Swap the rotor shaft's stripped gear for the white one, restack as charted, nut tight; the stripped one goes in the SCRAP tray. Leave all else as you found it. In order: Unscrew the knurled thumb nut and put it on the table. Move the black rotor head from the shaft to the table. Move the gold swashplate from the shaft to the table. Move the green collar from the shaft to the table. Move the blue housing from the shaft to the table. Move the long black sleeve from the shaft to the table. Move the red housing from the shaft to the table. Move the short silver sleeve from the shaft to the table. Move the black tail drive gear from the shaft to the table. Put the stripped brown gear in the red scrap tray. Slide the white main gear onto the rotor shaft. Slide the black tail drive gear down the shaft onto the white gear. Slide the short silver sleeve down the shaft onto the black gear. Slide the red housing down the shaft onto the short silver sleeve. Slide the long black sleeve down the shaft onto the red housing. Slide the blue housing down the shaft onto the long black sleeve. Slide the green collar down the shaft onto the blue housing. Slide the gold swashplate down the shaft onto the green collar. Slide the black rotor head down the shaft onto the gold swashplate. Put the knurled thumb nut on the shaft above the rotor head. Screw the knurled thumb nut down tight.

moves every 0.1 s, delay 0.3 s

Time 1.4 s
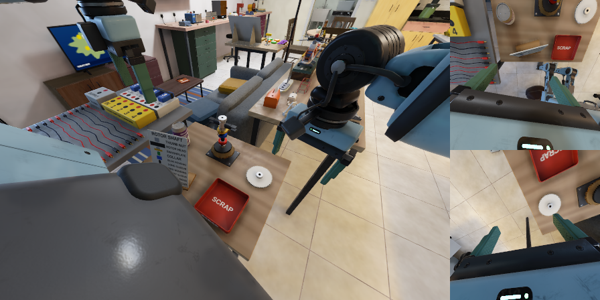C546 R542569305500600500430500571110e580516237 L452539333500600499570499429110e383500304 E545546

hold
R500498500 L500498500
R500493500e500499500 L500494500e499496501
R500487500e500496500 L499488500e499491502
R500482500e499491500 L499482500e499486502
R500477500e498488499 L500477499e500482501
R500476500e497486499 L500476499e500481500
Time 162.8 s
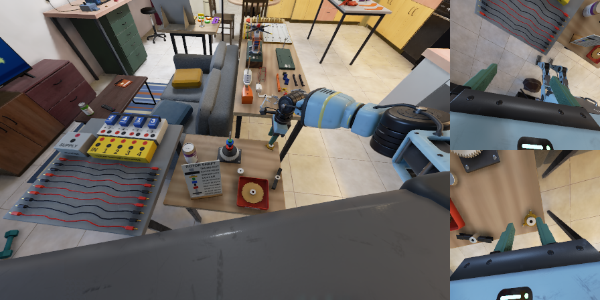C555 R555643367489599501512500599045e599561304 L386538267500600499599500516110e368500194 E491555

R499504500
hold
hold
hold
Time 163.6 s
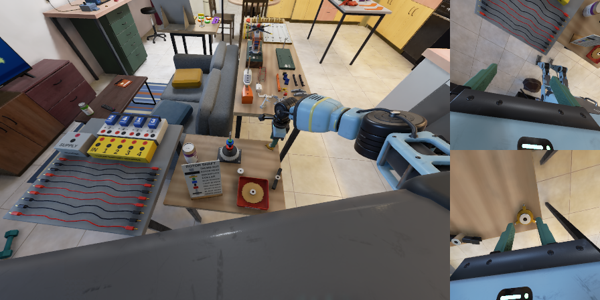C555 R560652369500600500513500599045e593565306 L386538267501600499599500516110e368500194 E491555

R500508500
hold
hold
R499500500500500500466
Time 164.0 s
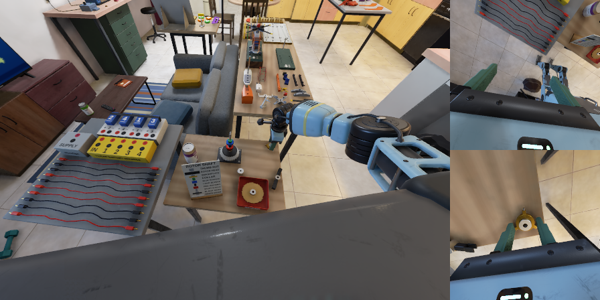C555 R560659369500600500512500599045e589569306 L386538267501600499599500516110e369500194 E491555

R500500500
hold
hold
hold
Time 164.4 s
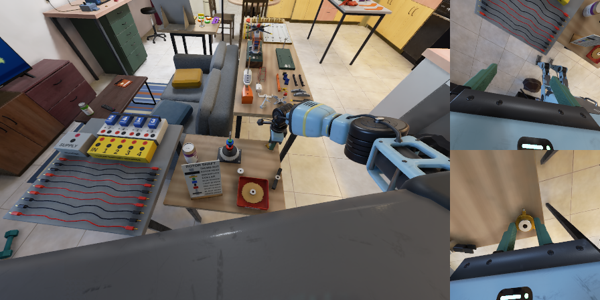C555 R560659369500600500513500599030e589569306 L386538267501600499599500516110e368500194 E491555

hold
R500491500
R499480500
R497467500
R493459498
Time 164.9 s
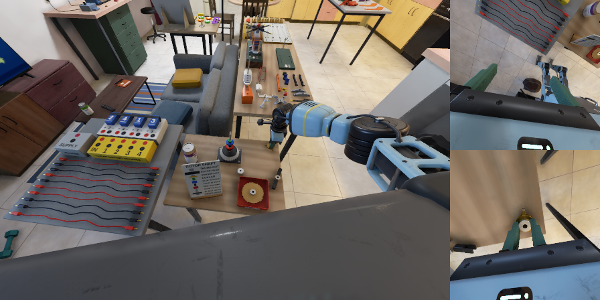C555 R560659369500600500513500599023e589569306 L386538267501600499599500516110e368500194 E491555

R483456496
R472458493e502476505
R464462491e494478507
R460465490
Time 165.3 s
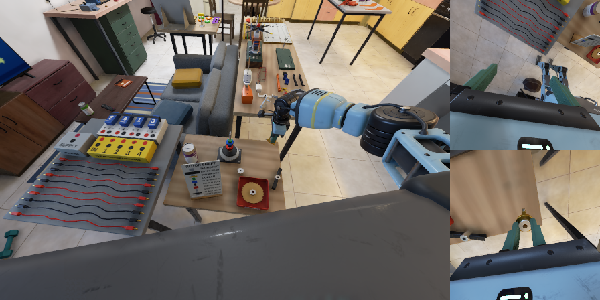C555 R558644369500600501513499599023e594562306 L386538267501600499599500516110e368500194 E491555

R460467489
R460467490
R460466490
R459467489499499500500
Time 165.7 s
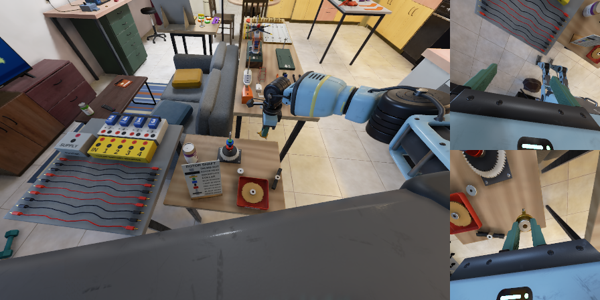C555 R542628365500600500513500599023e593553309 L386539267501600499599500516110e368500194 E491555

R457471489
R455478489
R456489489
R460498490
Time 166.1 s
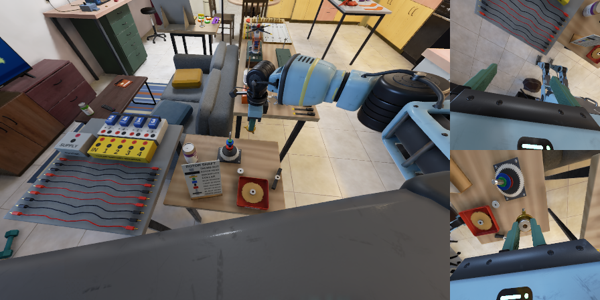C555 R525613360500600500512500599023e586547312 L386538267500600499599500516110e368500194 E491555

R474507493
R487512497
R497509499
R500503500
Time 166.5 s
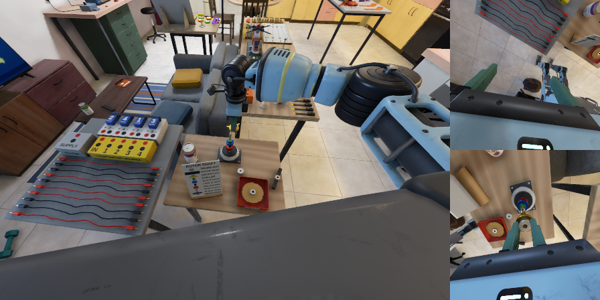C555 R508609356500600499512501599023e573545314 L386539267500600499599500516110e368500194 E491555

hold
hold
R498503500
R498506500
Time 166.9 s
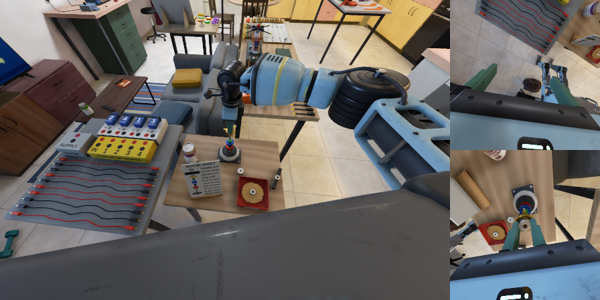C555 R505613355500600499512500599023e570547314 L386538267500600499599500516110e368500194 E491555

R499508500
R499506500
R499504500
hold
hold
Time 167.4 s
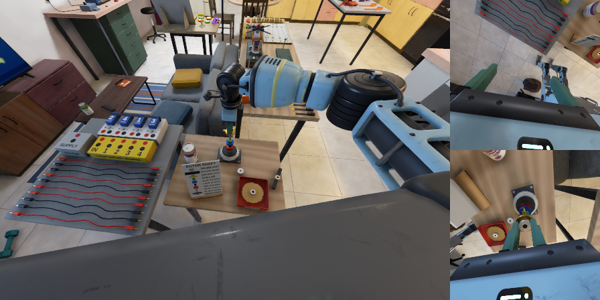C555 R504615355500600499512501599023e570548314 L386538267501600499599500516110e368500194 E491555

hold
R499508499
R500516499
R500521499
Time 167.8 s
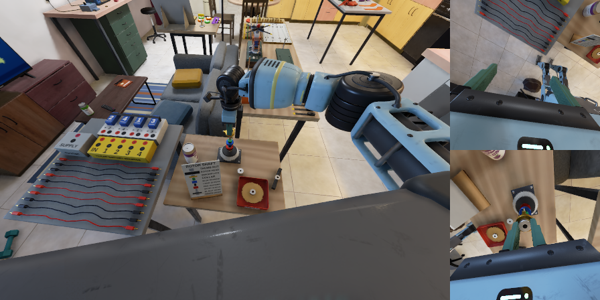C555 R504616355500600500512500599023e569548314 L386538267501600499599500516110e368500194 E491555

R499521499
R499517499
R499513500
R499507499
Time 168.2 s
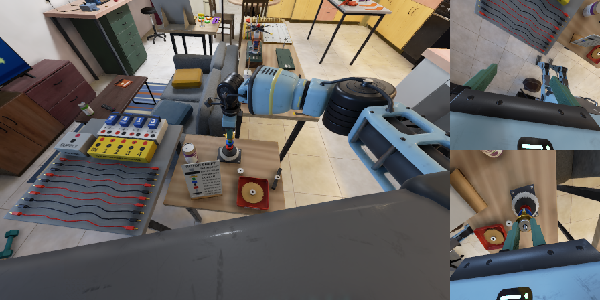C555 R505622355500600500512500599023e569551314 L386538267500600499599500516110e368500194 E491555

hold
hold
R499501499500500500523
hold
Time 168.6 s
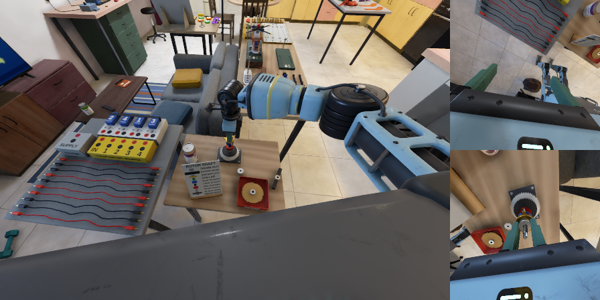C555 R505627355500600500512500599023e568554314 L386538267500600499599500516110e368500194 E491555

R500500500
hold
R500496501
R500489500
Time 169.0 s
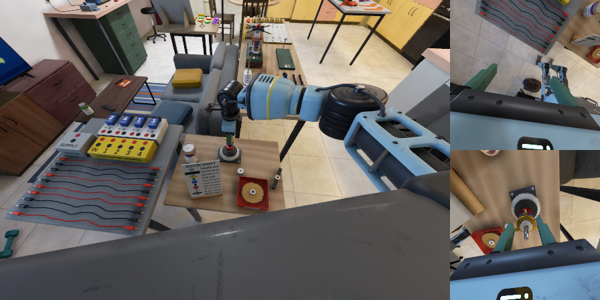C555 R504627355500600500512500599046e568554314 L386539267501600499599500516110e368500194 E491555

R500478500e504485502
R500469500
R508466496500495500500
R520471488500485500500
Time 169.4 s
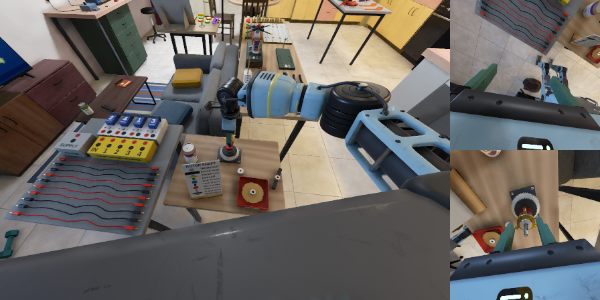C555 R504624355500600500512500599046e568553314 L386538267501600499599500516110e368500194 E491555

R533483481500476500500
R542496475499470500500
R545509473499469500500
R543520474499472500500
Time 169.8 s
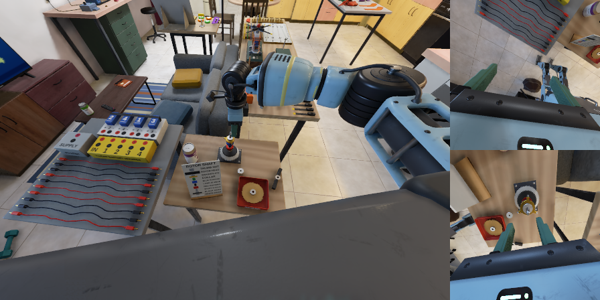C555 R510611351500600500497500600046e575545314 L386538267501600499599499516110e369500194 E491555

R540528475499475500500
R538532476500477500500
R537534477500478500497
R537534478499479500497e528508482
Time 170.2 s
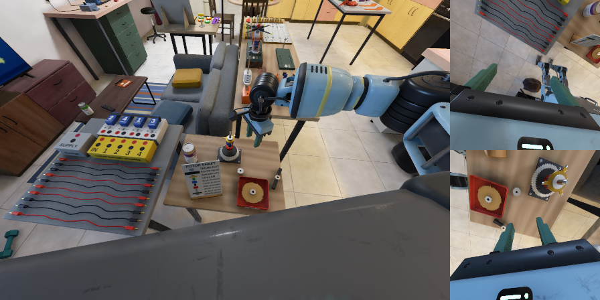C555 R529616340500600500455500589046e596545309 L386538267501600499599499516110e368500194 E491555

R537534478499479500500
R536534478500479500500
R533535480500481500500
R527536484500484500500
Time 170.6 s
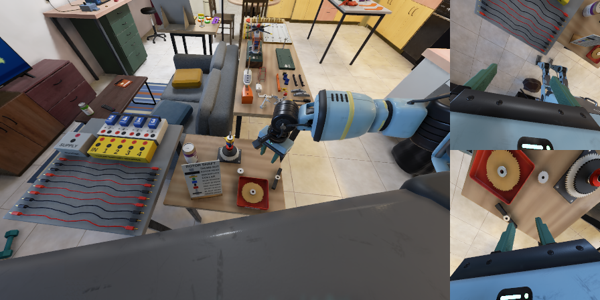C555 R545630331500600500428500570043e610550300 L386538267501600500599499516110e368500194 E491555

R517532489500489500500
R508525495
R502515499
hold
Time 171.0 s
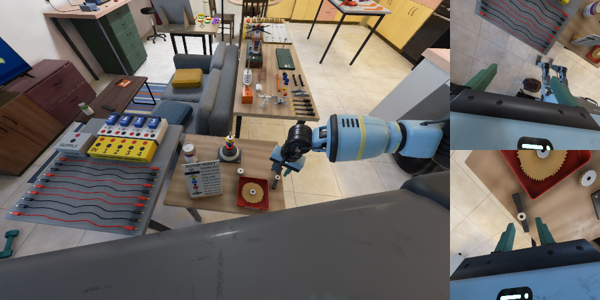C555 R557644323500600500413500550043e619555292 L386538267501600500599500516110e368500194 E491555

R500501500500500500500
R500500500
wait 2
R500506501
R500512501
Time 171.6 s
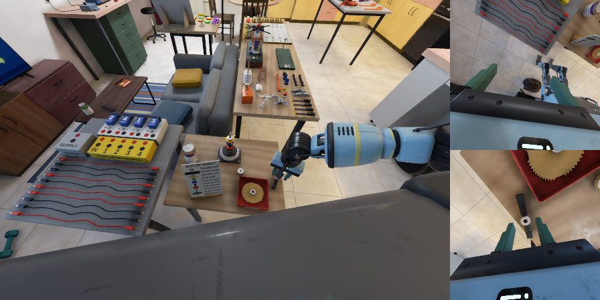C555 R559651322500600500411500546043e619558291 L386538267501600499599500516110e368500194 E491555

R500516501
R500516501
R500514500e495504503
R500510500
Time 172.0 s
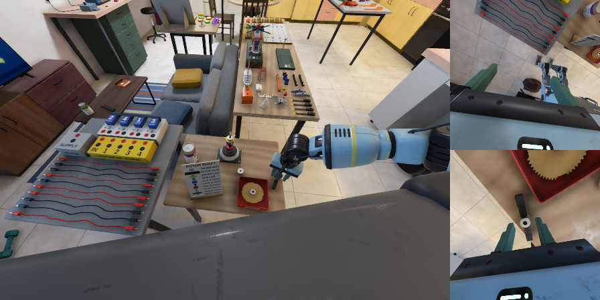C555 R559655322500600500411500546043e619559292 L386538267501600499599500516110e368500194 E491555

R500505501
hold
hold
R500499500500500500467
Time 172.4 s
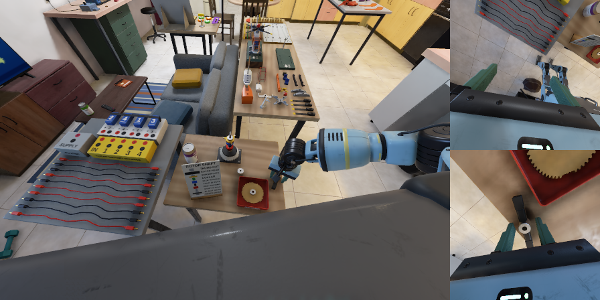C555 R559660322500600500411500546043e616561293 L386538267501600499599500516110e368500194 E491555

hold
R500500500
hold
hold
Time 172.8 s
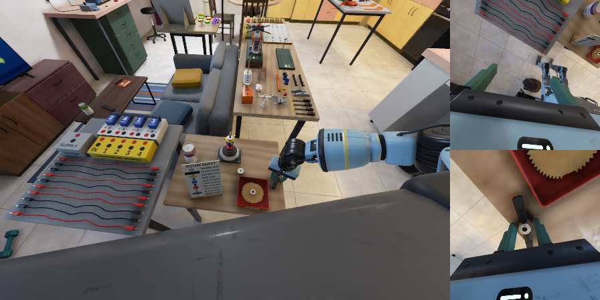C555 R559660322500600500411500546028e616561293 L386538267501600499599500516110e368500194 E491555

hold
R500492500
R500482500
R498469502
R495461503500502500500
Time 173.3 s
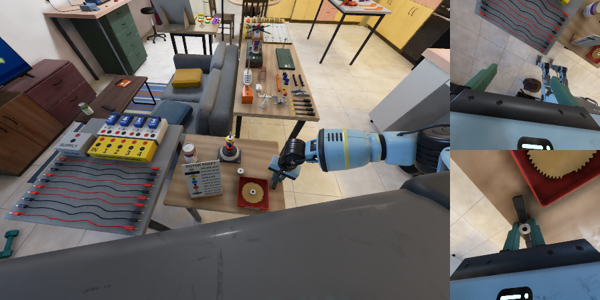C555 R559660322500600500411500546021e616561293 L386538267501600499599500516110e368500194 E491555

R486458508500509500500
R478461513499517500500
R471463518499522500500e481487518
R467466520500524500500
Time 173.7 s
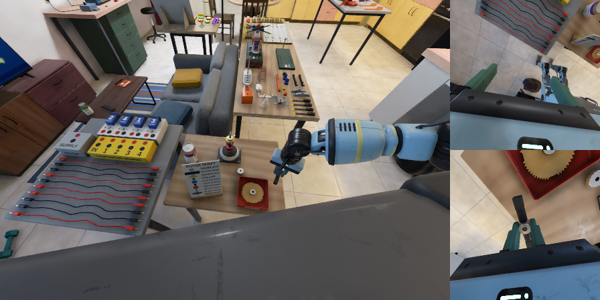C555 R557646324500600501413500549021e619556292 L386538267501600499599500516110e368500194 E491555

R466468520500525499500
R466468520500525500500
R466468521501524500500
R466468521501524500500
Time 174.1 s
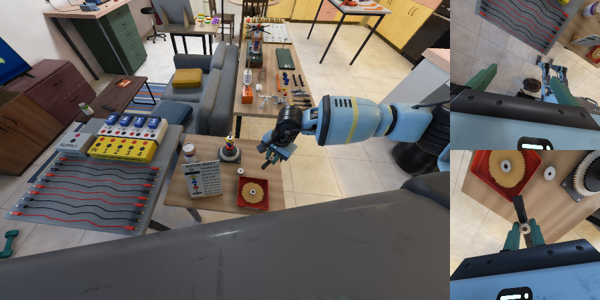C555 R547632330500600500430500571021e613551298 L386538267500600499599500516110e368500194 E491555

R465470522500525500500
R464474523500525500500
R461483524500523500500
R459492525501521500500
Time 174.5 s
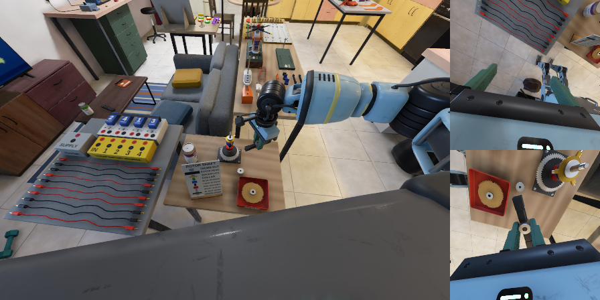C555 R530616340500600500465500594021e601547306 L386538267500600499599500516110e368500194 E491555

R461499524501518500500
R467503521501515500500e459500507
R479508514501510500500
R491511507
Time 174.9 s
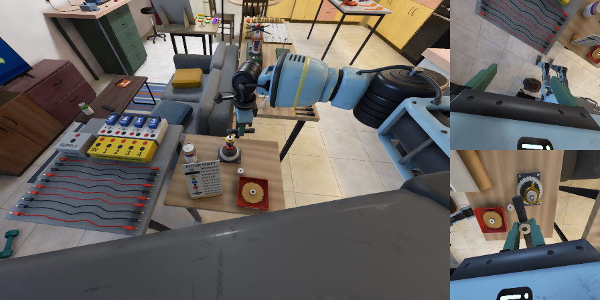C555 R513610350500600500499500600021e583545313 L386538267500600499599500516110e368500194 E491555

R499509502
R501503500500500500500
hold
hold
